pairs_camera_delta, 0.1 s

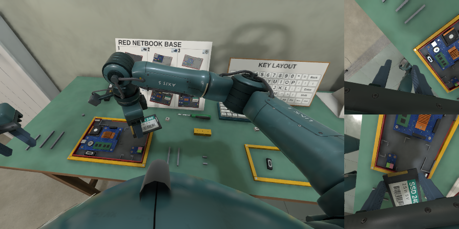R -121 39 462, -1 68 74, -41 -67 61, 69. L -413 86 365, 0 67 74, 85 -38 35, 43. Base. Head -5 48. Camera 1301, 0 -67 -74

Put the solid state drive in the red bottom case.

R: position x=+0 y=+0 z=+0 rotation rx=+0.0 ry=+0.0 rz=+0.0 grip=-10 | L: position x=+0 y=+0 z=+0 | base forward=-3 left=+31 turn_left=-3.4
